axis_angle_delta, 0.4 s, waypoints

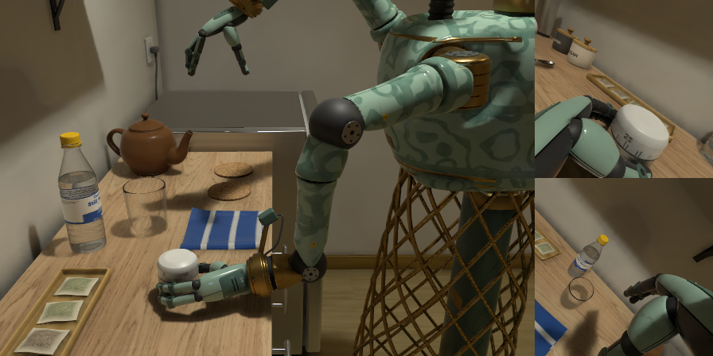R 459 20 298, 1 1 -100, 100 2 1, 81, tips 13 -10 103, 18 89 104, 3 90 105. L 504 294 27, 79 -54 -28, -56 -83 1, 56, tips 12 -5 105, 18 -73 105, 3 -74 105. Camera 357 927 459, 1 -92 -39, -100 -1 -1

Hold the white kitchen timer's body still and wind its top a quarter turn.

right position: -0.7 -0.8 -4.3; rotation: 0.26 -0.32 0.91 12.5
left position: -1.7 -5.3 4.2; rotation: 0.71 -0.35 -0.61 5.9; gripper: 4.1; thumb: 0.3 -3.4 -0.6; index: -0.1 2.2 -0.3; middle: 0.0 1.3 -0.2
